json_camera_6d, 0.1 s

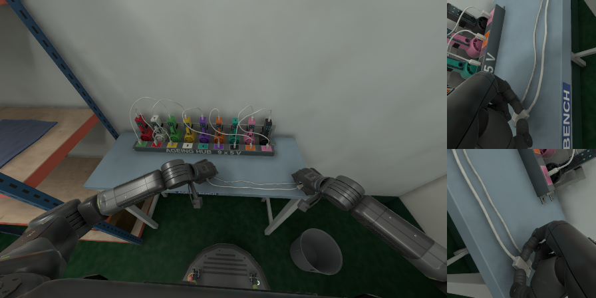R 322 157 619, 27 55 79, -36 -70 61, 3, tips 17 34 107, 19 60 108, 6 43 68, -9 40 61, -21 40 55. L -72 129 639, -15 45 88, -84 42 -35, 0, tips 17 -35 106, 19 -57 107, 6 -43 68, -10 -40 61, -21 -40 55. Base. Camera 580, 0 -65 -76
{"right": {"position": [0.322, 0.157, 0.619], "rotation": [-0.891, 0.455, -0.007, -0.364, -0.703, 0.611], "gripper": 0.003, "thumb": [0.017, 0.034, 0.107], "index": [0.019, 0.060, 0.108], "middle": [0.006, 0.043, 0.068], "ring": [-0.009, 0.040, 0.061], "little": [-0.021, 0.040, 0.055]}, "left": {"position": [-0.072, 0.129, 0.639], "rotation": [0.525, 0.791, -0.314, -0.838, 0.417, -0.351], "gripper": 0.000, "thumb": [0.017, -0.035, 0.106], "index": [0.019, -0.057, 0.107], "middle": [0.006, -0.043, 0.068], "ring": [-0.010, -0.040, 0.061], "little": [-0.021, -0.040, 0.055]}, "base": [0.000, 0.000, 0.000]}

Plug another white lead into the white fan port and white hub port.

{"right": {"position": [0.312, 0.140, 0.609], "rotation": [-0.899, 0.438, -0.018, -0.356, -0.705, 0.614], "gripper": 0.000, "thumb": [0.019, 0.043, 0.102], "index": [0.020, 0.050, 0.103], "middle": [0.006, 0.043, 0.066], "ring": [-0.010, 0.040, 0.059], "little": [-0.021, 0.041, 0.053]}, "left": {"position": [-0.081, 0.113, 0.630], "rotation": [0.611, 0.734, -0.296, -0.777, 0.483, -0.404], "gripper": 0.000, "thumb": [0.019, -0.052, 0.095], "index": [0.022, -0.042, 0.098], "middle": [0.006, -0.043, 0.066], "ring": [-0.010, -0.040, 0.058], "little": [-0.021, -0.040, 0.054]}, "base": [0.000, 0.000, 0.000]}
